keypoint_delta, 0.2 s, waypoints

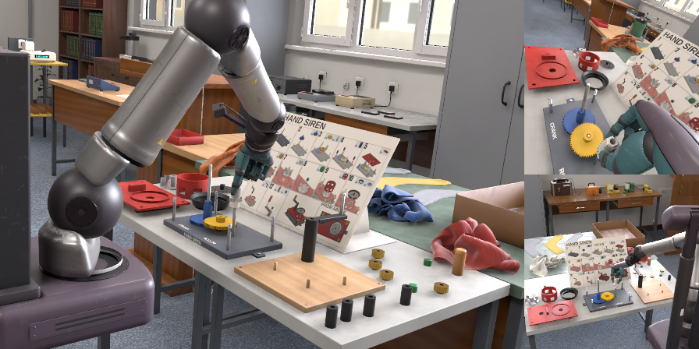R -30 368 1407, -29 96 6, 16 -1 99, 9, tips 15 28 124, 16 59 126, 6 45 65, -10 42 58, -22 41 52. Base. Camera 489, 2 23 97, 100 -8 0

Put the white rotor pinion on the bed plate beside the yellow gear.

R500525500502500509499500492t501508498i501492498m500500500r501500501l500500500 B500500500
